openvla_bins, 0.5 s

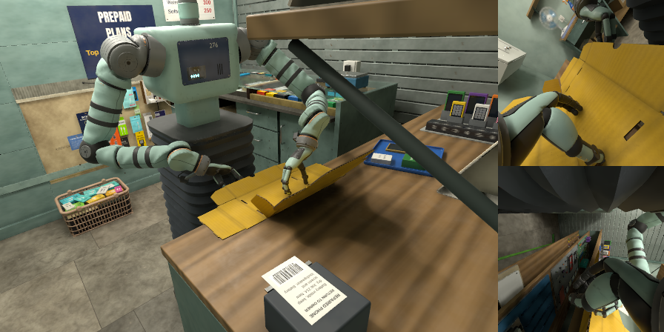R -42 77 923, 58 81 -13, 71 -42 56, 7, tips 13 29 104, 18 49 105, 3 48 104. L 141 60 878, 16 94 29, 75 -31 58, 70, tips 12 3 104, 17 -79 105, 3 -81 105. Base. Camera 1311, -6 -90 -43

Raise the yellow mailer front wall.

164 91 118 144 122 140 26 128 128 128 128 128 128 128 129 128 128 128 128 128 128 128 212 129 127 128 129 127 128 128 128 128 128 128 128
